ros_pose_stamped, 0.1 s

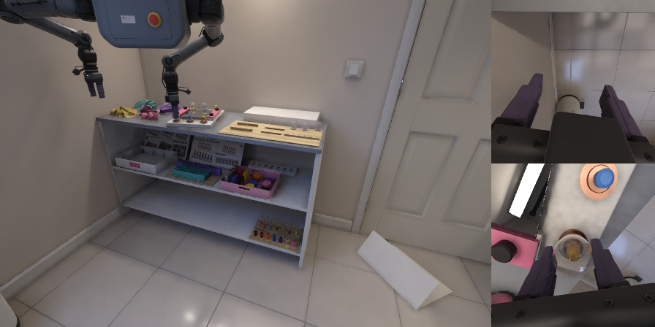R 283 11 883, 0 -1 -100, -93 -36 0, 46. L 301 450 991, 0 0 -100, -53 -85 0, 76. Base. Camera -1108 -375 1239, 90 -2 -44, -2 -100 1
right_pose: {position: {x: 0.2828, y: 0.0113, z: 0.8827}, orientation: {x: 0.825, y: -0.565, z: 0.002, w: 0.002}}
right_gripper: {position: 0.0455}
left_pose: {position: {x: 0.3009, y: 0.4501, z: 0.9915}, orientation: {x: -0.961, y: 0.277, z: 0.000, w: 0.001}}
left_gripper: {position: 0.0764}
base: {forward: 0.0000, left: 0.0000, turn_left: 0.000}

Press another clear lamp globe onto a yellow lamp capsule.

right_pose: {position: {x: 0.2828, y: 0.0111, z: 0.8831}, orientation: {x: 0.824, y: -0.566, z: 0.002, w: 0.002}}
right_gripper: {position: 0.0355}
base: {forward: 0.0002, left: 0.0001, turn_left: 0.000}
